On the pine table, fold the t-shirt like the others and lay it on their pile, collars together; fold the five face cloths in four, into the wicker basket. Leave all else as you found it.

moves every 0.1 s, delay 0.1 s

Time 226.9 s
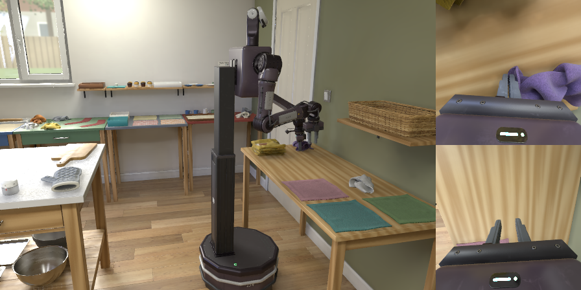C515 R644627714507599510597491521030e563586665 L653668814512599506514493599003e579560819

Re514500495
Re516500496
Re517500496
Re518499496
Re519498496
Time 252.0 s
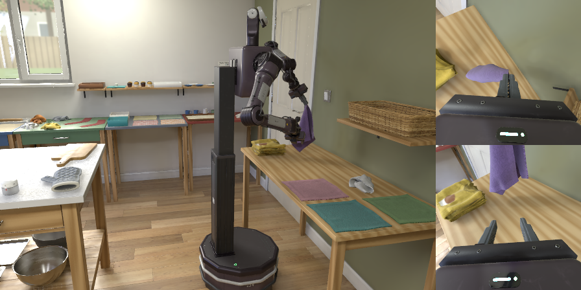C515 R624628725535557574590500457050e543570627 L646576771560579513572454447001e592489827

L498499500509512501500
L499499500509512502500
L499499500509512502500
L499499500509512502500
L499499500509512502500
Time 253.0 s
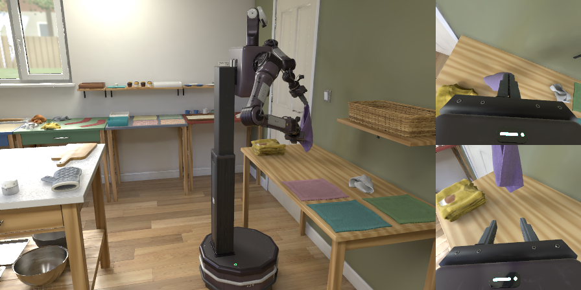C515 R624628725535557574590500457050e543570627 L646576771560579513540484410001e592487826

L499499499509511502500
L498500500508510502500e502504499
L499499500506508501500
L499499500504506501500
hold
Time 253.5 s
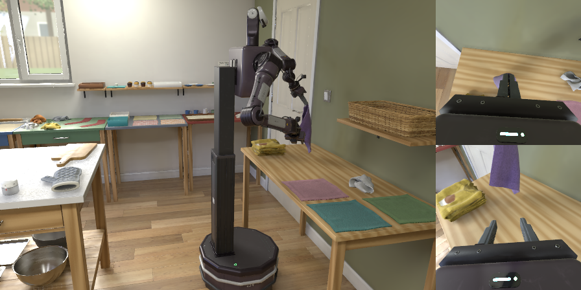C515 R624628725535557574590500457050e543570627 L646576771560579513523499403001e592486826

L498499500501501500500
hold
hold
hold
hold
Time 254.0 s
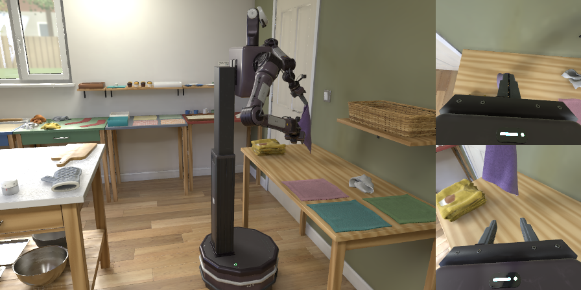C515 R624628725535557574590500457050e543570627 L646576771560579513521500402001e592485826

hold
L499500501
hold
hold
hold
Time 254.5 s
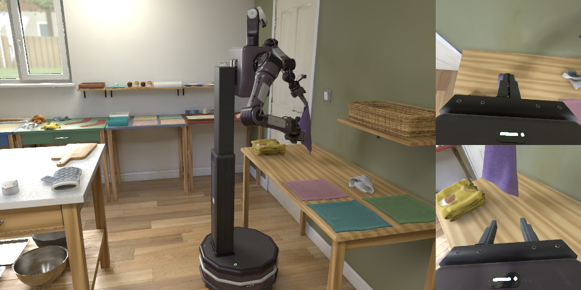C515 R624628725535557574590500457050e543570627 L646576771560579513521500402001e592485826

hold
hold
hold
hold
hold
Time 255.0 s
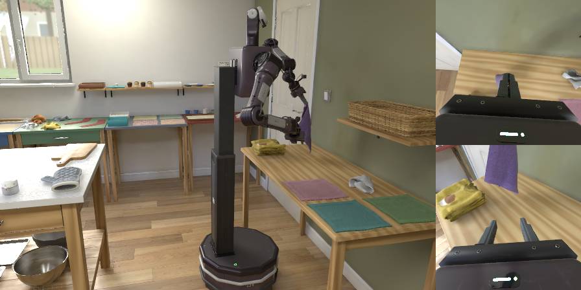C515 R624628725535557574590500457050e543570627 L646576771560579513521500402001e592485826

hold
hold
hold
hold
hold
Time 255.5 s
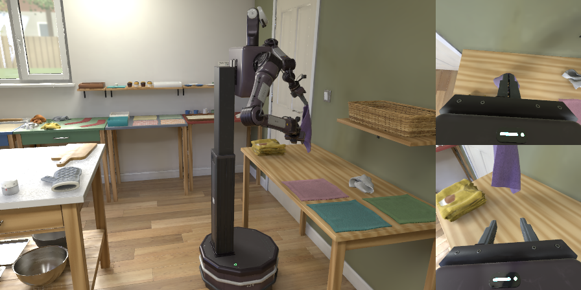C515 R624628725535557574590500457050e543570627 L646576771560579513521500402001e592485826

hold
hold
hold
hold
hold
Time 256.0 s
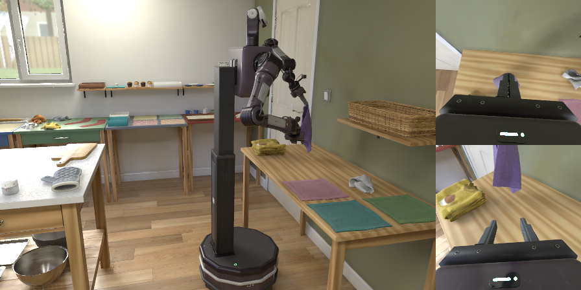C515 R624628725535557574590500457050e543570627 L646576771560579513521500402001e592485826

hold
hold
hold
hold
hold
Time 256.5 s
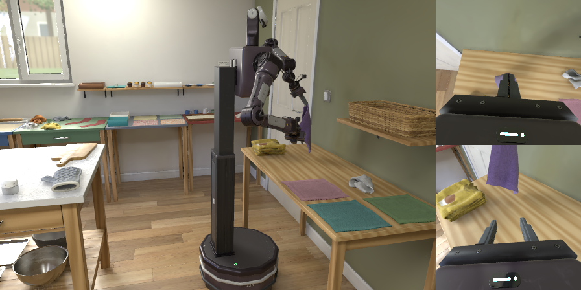C515 R624628725535557574590500457050e543570627 L646576771560579513521500402001e592485826

hold
hold
hold
hold
hold
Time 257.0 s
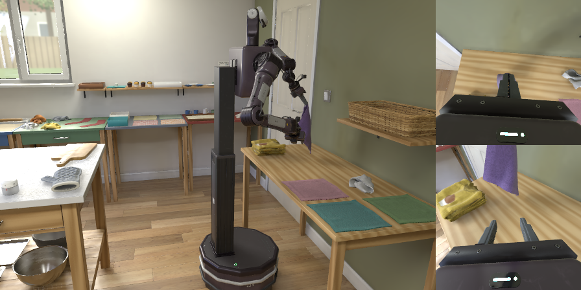C515 R624628725535557574590500457050e543570627 L646576771560579513521500402001e592485826

hold
hold
hold
hold
hold
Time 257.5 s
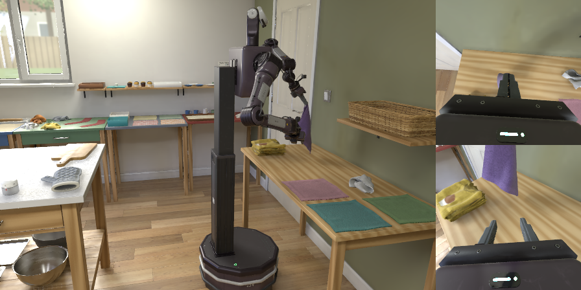C515 R624628725535557574590500457050e543570627 L646576771560579513521500402001e592485826

hold
hold
hold
hold
hold
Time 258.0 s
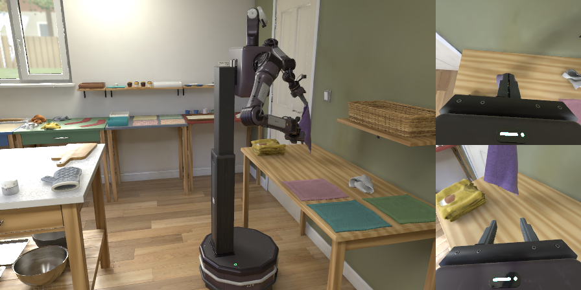C515 R624628725535557574590500457050e543570627 L646576771560579513521500402001e592485826

hold
hold
hold
hold
hold
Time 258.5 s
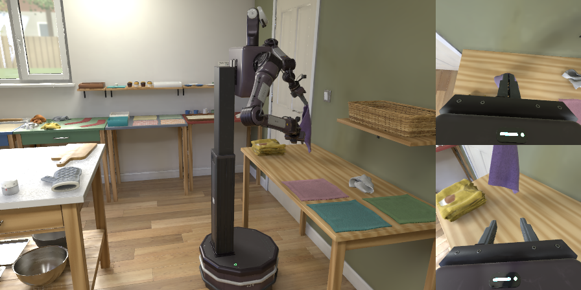C515 R624628725535557574590500457050e543570627 L646576771560579513521500402001e592485826

hold
hold
hold
hold
R495497503500503500500
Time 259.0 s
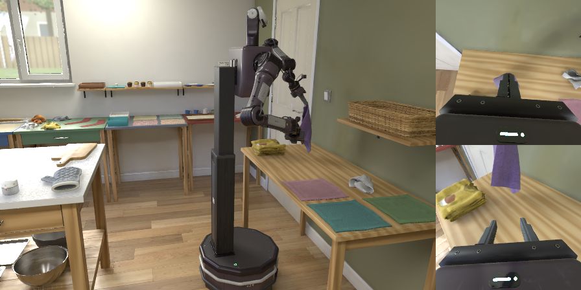C515 R624628725535557574590500457050e543570627 L646576771560579513521500402001e592485826

R492495507501507500500
R488492511501511499500
R485489515501515498500
R487488518501517499500
R491488519501518499500
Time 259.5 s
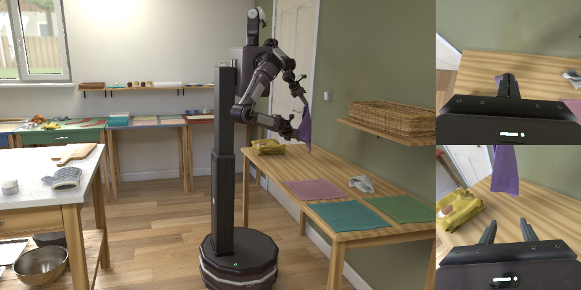C515 R619625731549556567580500441050e531568633 L646576771560579513521500402001e592485826

R495488519501517499500
R498489520501516499500
R501489520500515499500
R502489520500514499500 L499499499
R503491516501511499500
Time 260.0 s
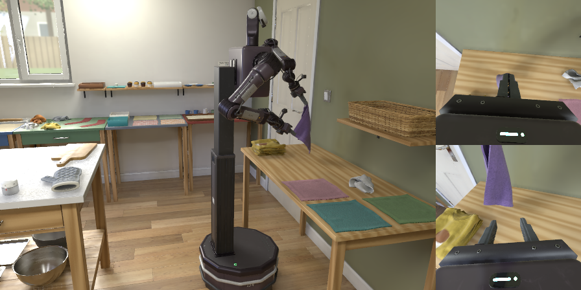C515 R618618742568554549559500419050e517566654 L646576772560579513521500402001e592486826

R503494510500508499500
R502496504500504500500
R500498501
hold
hold
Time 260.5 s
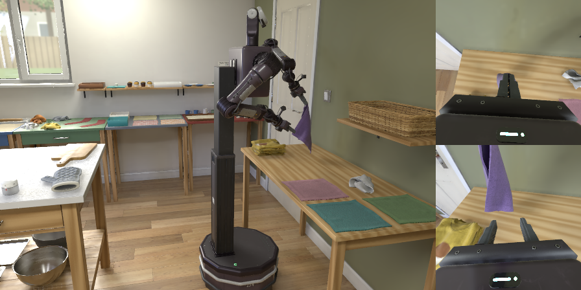C515 R619616747573553543551500414050e515565665 L646576772560579513521500402001e592485826

hold
hold
R499500499
hold
R500500499
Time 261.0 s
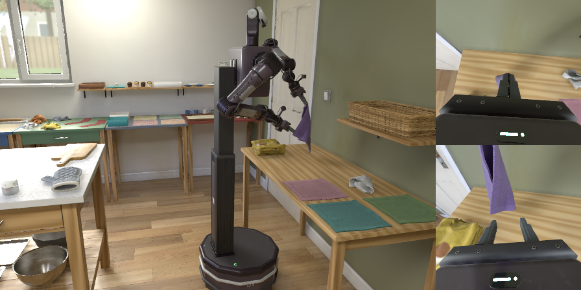C515 R619616747573553543551500414050e515565665 L646576772560579513521500402001e592485826

hold
hold
hold
hold
hold
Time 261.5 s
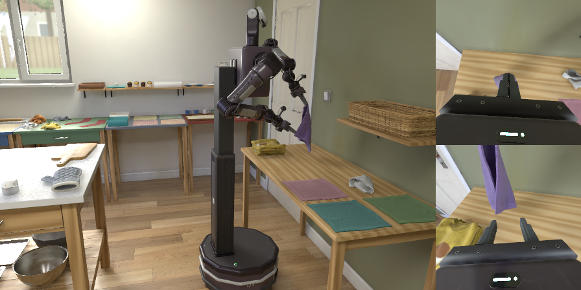C515 R619616747573553543551500414050e515565665 L646576772560579513521500402001e592485826

hold
hold
hold
hold
hold
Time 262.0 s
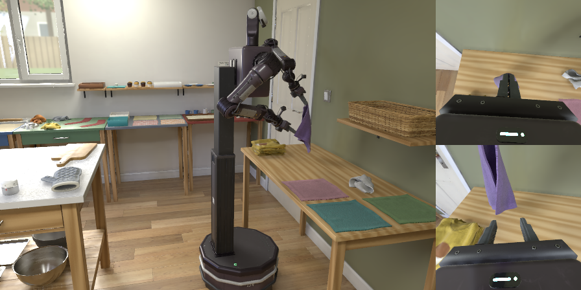C515 R619616747573553543551500414050e515565665 L646576772560579513521500402001e592485826

hold
hold
hold
hold
hold
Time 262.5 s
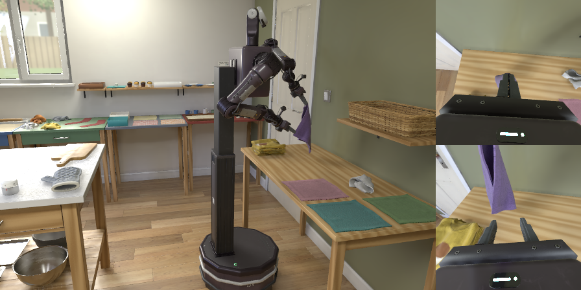C515 R619616747573553543551500414050e515565665 L646576772560579513521500402001e592485826

hold
hold
hold
hold
hold
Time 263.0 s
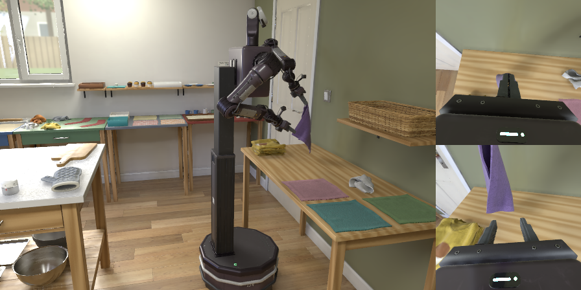C515 R619616747573553543551500414050e515565665 L646576772560579513521500402001e592485826

hold
hold
hold
hold
hold
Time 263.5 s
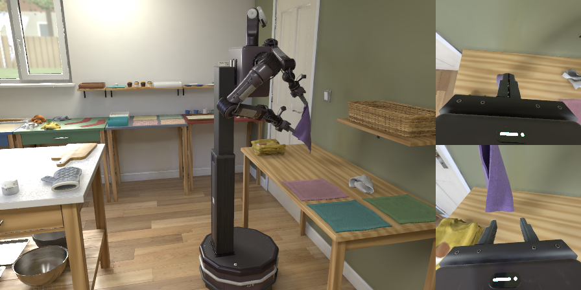C515 R619616747573553543551500414050e515565665 L646576772560579513521500402001e592485826

hold
Re508507492
Re519516481
Re527520475
Re531519476
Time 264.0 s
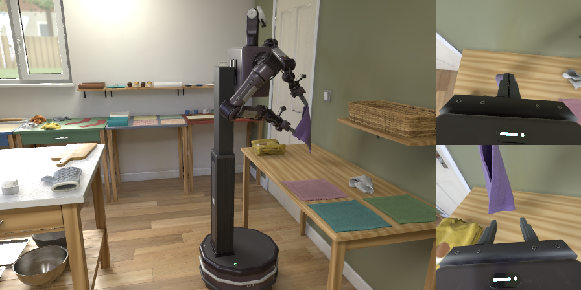C515 R619616747573553543551500414050e518568661 L646576772560579513521500402001e592486826

R499500499e532517478
Re534516480
Re533514484
R499499503500501500500e520509497
R499499508500503500500e505505512
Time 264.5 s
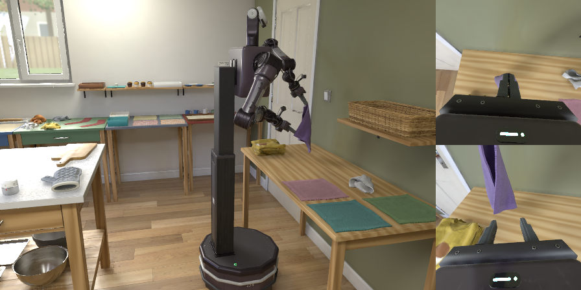C515 R619617747573553543550500414050e536577649 L646576772560579513521500402001e592485826

R499500515500505500500
R500501519500506500500
R502501521500506499500
R505502519500506499500
R507503513500507500500
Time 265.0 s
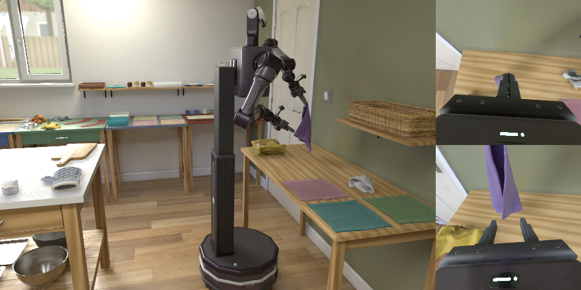C515 R620617756577553535542500409050e536579662 L646576772560579513521500402001e592485826

R509503508500507501500
R510504505e511504514
R511506504e515506506
R513508503
R515510503
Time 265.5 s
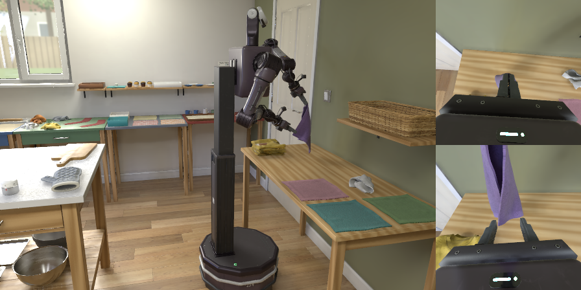C515 R626620761579553529535500406050e539581672 L646576772560579513521500402001e592485826

R516511503
R515511503e517505504
R512509502e516505502
R508505501
R503502499
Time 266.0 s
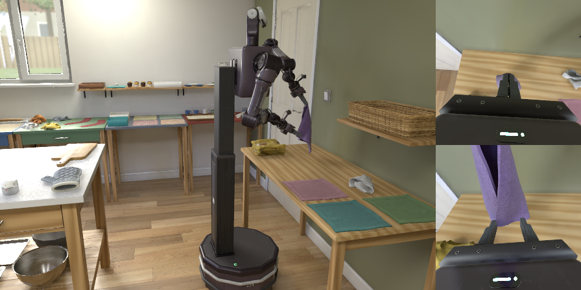C515 R634626763579553529535500406050e547583675 L646576772560579513521500402001e592485826

hold
R499500499
hold
hold
hold
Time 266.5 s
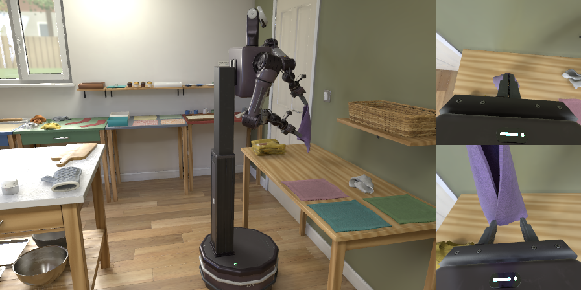C515 R635626763579554529535500406050e547583675 L646576772560579513521500402001e592485826

hold
hold
hold
hold
hold
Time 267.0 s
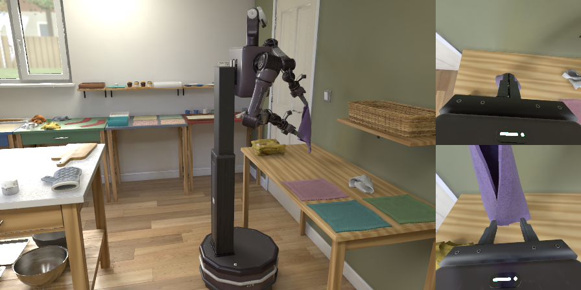C515 R635626763579554529535500406050e547583675 L646576772560579513521500402001e592485826

hold
hold
R499499498500500500460
R499499498500500499460
R499499499500500499460
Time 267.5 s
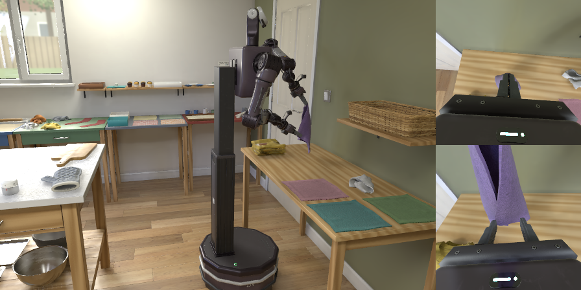C515 R635626763579553529535500406050e547583675 L646576772560579513521500402001e592485826

hold
R500499499500500500460
R500499499500500500469
R499499499
hold
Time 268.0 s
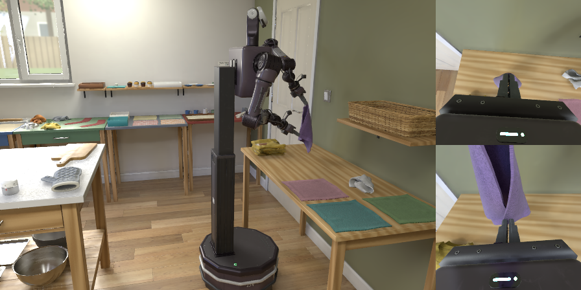C515 R635626763580553529535499406000e547583675 L646576772560579513521500402001e592485826

hold
hold
hold
hold
hold
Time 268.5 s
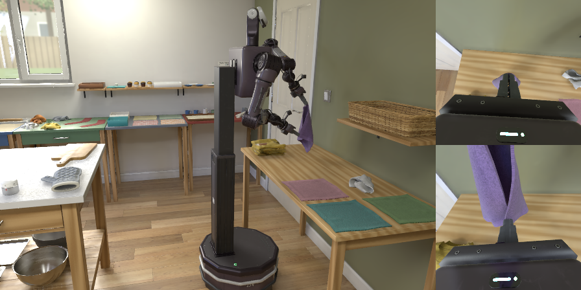C515 R635626763580553529535499406000e547583675 L646576772560579513521500402001e592485826

R500499498
hold
hold
hold
hold
